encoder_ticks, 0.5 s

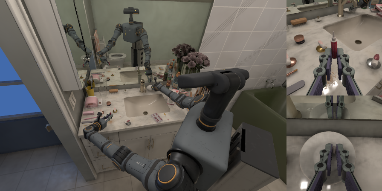R joints 33 39 41 5 -32 -147, 628 -700 33, 58 -58 -58, -71 -71 0, 7. L joints 49 -7 31 72 -72 85, 667 -73 99, 17 -95 -26, -98 -17 0, 9. Torso joints 730. Camera 94 393 865, 40 -67 -62, -84 -54 4
2425,2489,2520,2107,1688,378,7,2611,1969,2402,2872,1225,3014,9,730

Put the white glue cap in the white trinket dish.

2433,2484,2501,2101,1699,377,23,2611,1970,2401,2873,1225,3013,0,730
